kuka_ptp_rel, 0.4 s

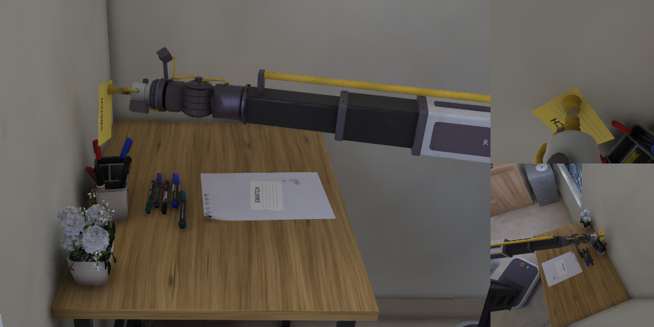R joints 58 90 131 168 -82 2 -66, 571 -821 270, 56 -83 0, -70 -47 -53, 0. Torso joints 522. Camera 1293 208 786, -66 -58 -49, -68 73 5

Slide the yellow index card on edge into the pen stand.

PTP_REL {A1 0.65, A2 0.07, A3 6.8, A4 6.7, A5 -6.45, A6 2.31, A7 4.58}
